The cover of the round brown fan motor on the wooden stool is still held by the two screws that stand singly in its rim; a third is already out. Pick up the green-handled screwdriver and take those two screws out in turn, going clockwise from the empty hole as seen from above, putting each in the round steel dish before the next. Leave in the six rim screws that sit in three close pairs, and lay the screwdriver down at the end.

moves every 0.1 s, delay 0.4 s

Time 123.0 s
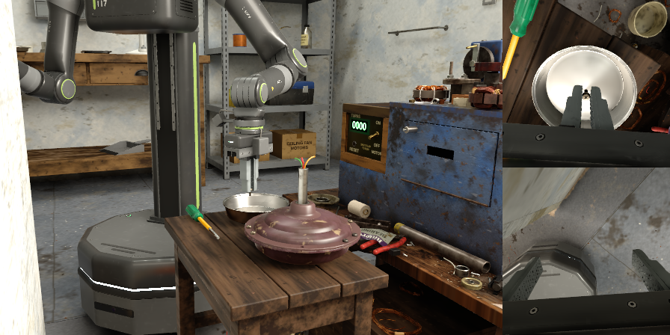C512 R329541532500600500407500537110e351512597 L498566497501600500568500573010e522496565

L499505501500500500500
hold
L500500500
hold
hold
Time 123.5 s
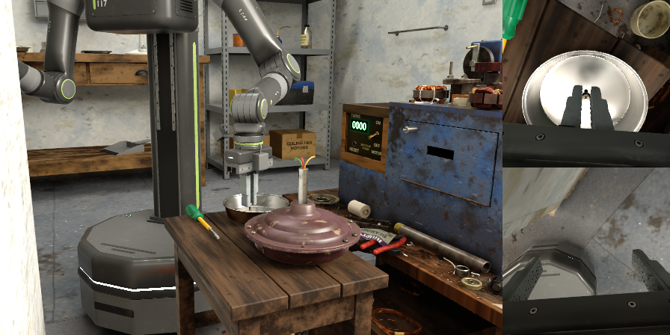C512 R329541532500600500407500537110e351512597 L497574497500600500568500573010e518499565

L500499501500500500517
hold
hold
hold
hold
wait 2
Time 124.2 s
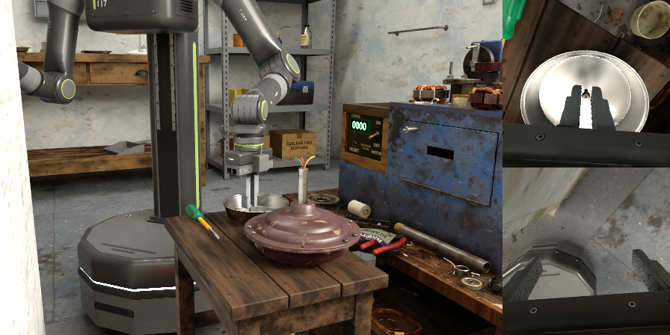C512 R329541532500600500407500537110e351512597 L498575497500600500568500573019e518500564

hold
L499492500500500500520
L499483501
L500470502501503497500
L500463502503508493500
L499473503508518485500
L498489503512527478500
L497495503515530474500
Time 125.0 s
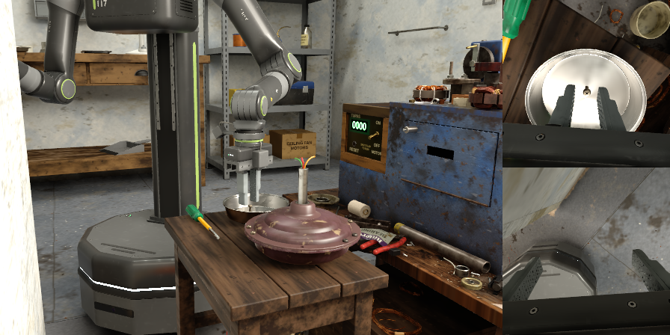C512 R329541532500600500407500537110e351512597 L497571497500600500568500573033e519498564

L497494503516531473500
L495493503516531473500
L494493503517531473500
L493493502517531473500
L491493501517530472500
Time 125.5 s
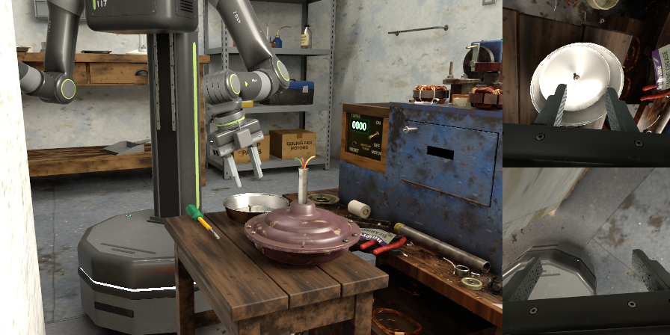C512 R329541532500600500407500537110e351512597 L497560498533594510584466542047e507505560

L489493501518530472500
L488494499518531473500
L487496499518531473500
L485497498518531473500
L483499497518530473500
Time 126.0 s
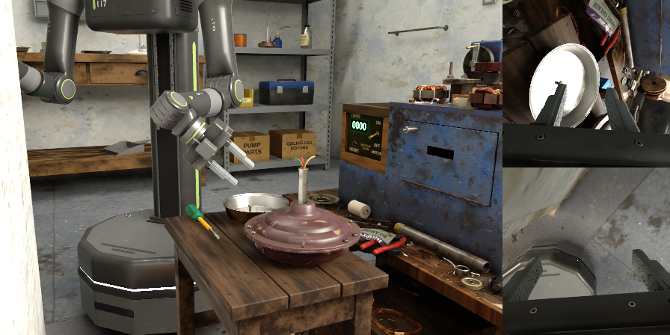C512 R329541532500600500407500537110e351512597 L494556498578563503562424479047e477513565

L482501496517530473500
L481504496517530473500
L480508495517530473500
L480512494517530473500
L480516494517530474500
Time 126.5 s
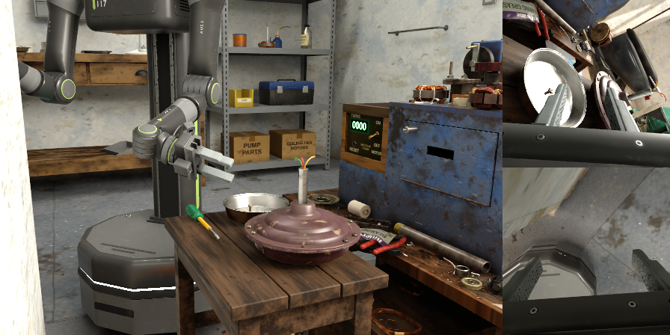C512 R329541532500600500407500537110e352512597 L487554497592523467495425434047e462513577

L481519493516528476500
L484520494514525478500
L488516495511518484500
L492511498507512490500
L496505499503506495500
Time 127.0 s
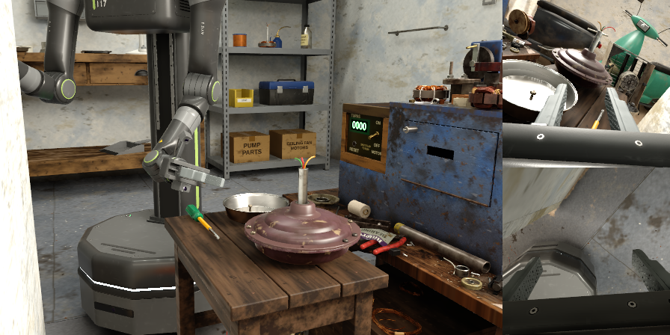C512 R329541532500600500407500537110e352512597 L476559493565499424428468438047e463512585

hold
L500499500
L500499501500500500500
L500500501
L499504500
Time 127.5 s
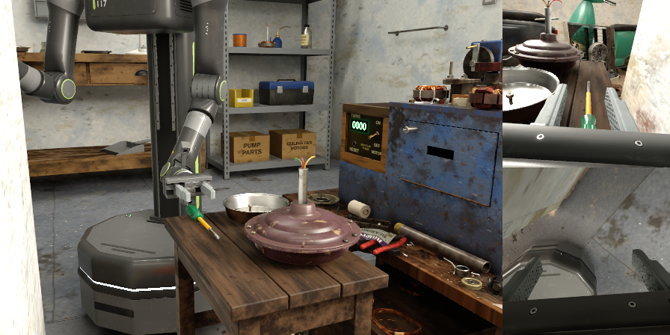C512 R329541532500600500407500537110e351512597 L471567491540500408408500460047e468512586

L497510498500501500500
L496517497
L497521498
L499518499
L500512500
L501507498
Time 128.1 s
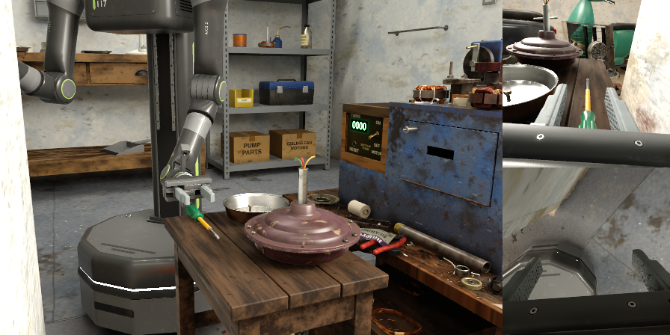C512 R329541532500600500407500537110e351512597 L470569490539500408408500461047e467512583

L502503496
L502501496
L502500497
hold
hold
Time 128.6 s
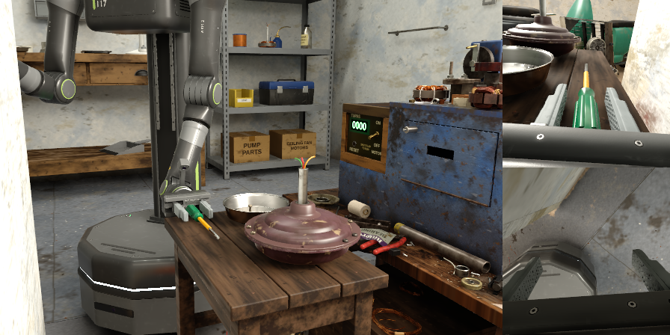C512 R329541532500600500407500537110e351512597 L470578489538500408408500462047e465513570

hold
L499499501500500500460
L499499501500500500460
L500499500500500500460
hold
L500499501500500500463
hold
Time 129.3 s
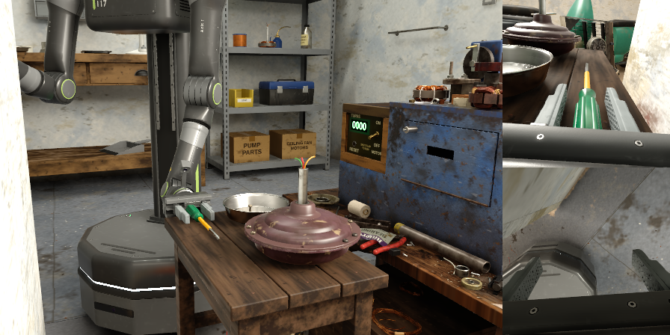C512 R329541532500600500407500537110e352512597 L470578487539500408408500461047e465513568

hold
hold
hold
hold
hold
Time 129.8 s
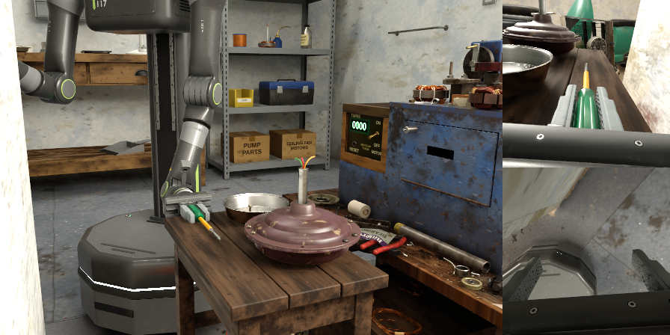C512 R329541532500600500407500537110e352512597 L470578487539500408408500461024e465513569

hold
L499492502
L499484503
L505472505500498499500
L512462504500496498500
L526459499501492498500
L540461493503489497500
L548466490505487497500
L551470490507487498500
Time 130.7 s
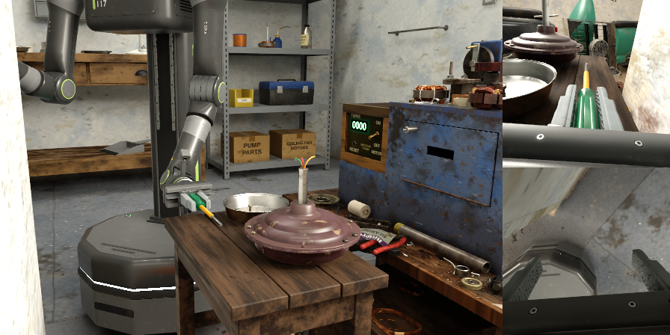C512 R329541532500600500407500537110e352512597 L472570489541501409409501459024e467513579

L553475489509488500500
L554480488512488502500
L556485488515489505500
L556488487517491507500
L553491486520494509500
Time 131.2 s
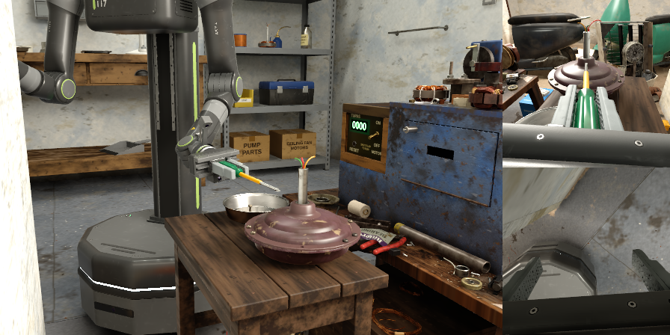C512 R329541532500600500407500537110e351512597 L496551484559508420419509442024e479510590

L550492485523495511500
L544492485525497513500
L537491484525499515500
L531489483524501517500
L525486482524502519500
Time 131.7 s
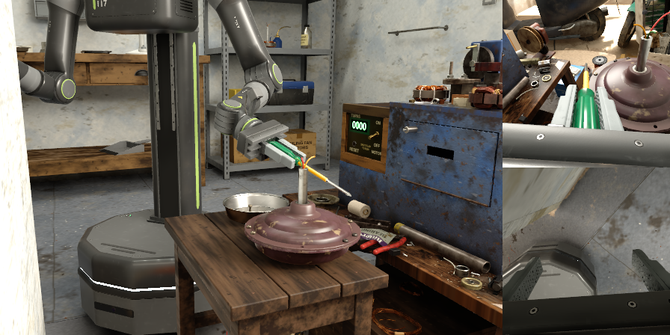C512 R329541532500600500407500537110e351512597 L526544477567539437427520435024e507504580

L517483480524503520500
L509480477522503521500
L503477475520504522500
L498475474519505523500
L495480477516505522500
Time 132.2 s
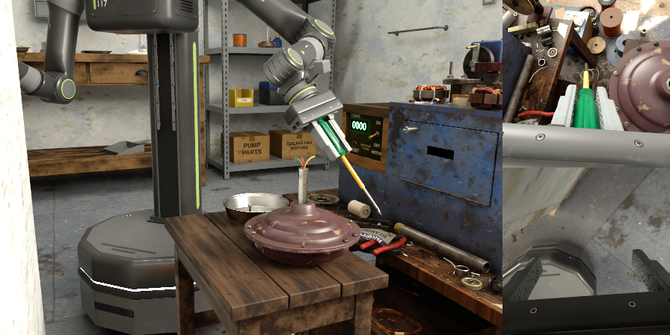C512 R329541532500600500407500537110e351512597 L544539467548580465419525447024e539479556

L494488481512504520500
L495498489507503513500
L496506497
L498507501
hold
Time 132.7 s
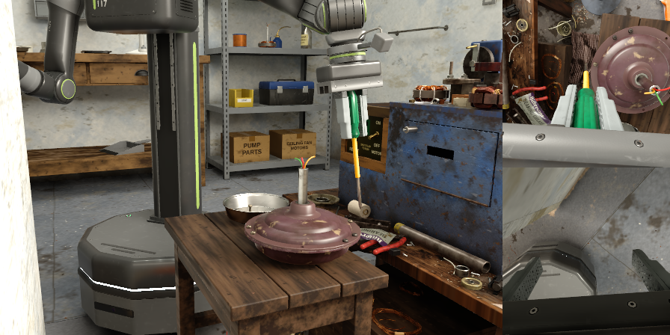C512 R329541532500600500407500537110e351512597 L545528453508600496409506460024e540464531

L500499501500500500500
hold
hold
hold
hold
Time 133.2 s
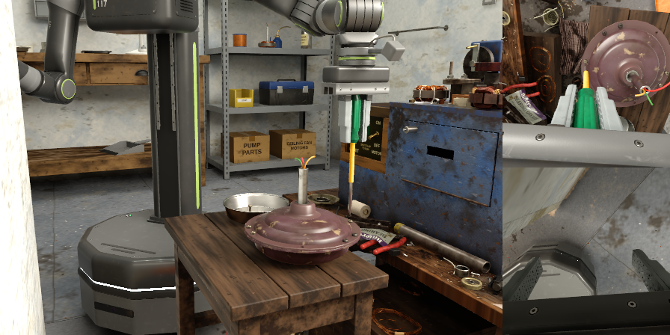C512 R329541532500600500407500537110e351512597 L544530450500600500407500462024e535465523

hold
L500498503
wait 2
L499501501
L499504500
L499506500
L500507501
